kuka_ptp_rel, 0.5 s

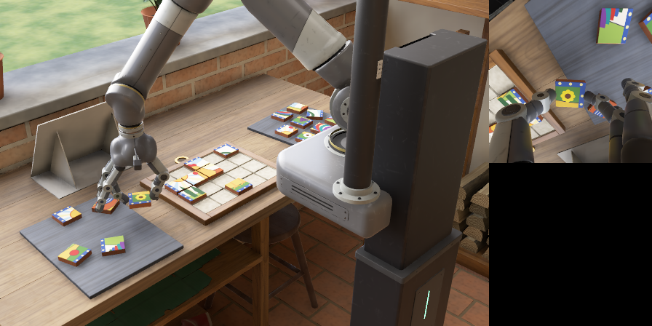R joints -30 40 5 105 -16 39 -31, 507 299 75, 1 0 -100, 50 86 1, 50, tips 0 -39 176, 30 99 175, 0 35 178, -30 95 176. Torso joints 820. Base. Camera -649 971 906, 65 -58 -49, -67 -74 -2

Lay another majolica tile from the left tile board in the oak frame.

PTP_REL {A1 13.00, A2 -7.91, A3 5.13, A4 20.26, A5 -4.81, A6 -13.86, A7 -19.68}
GRIP(35.5)
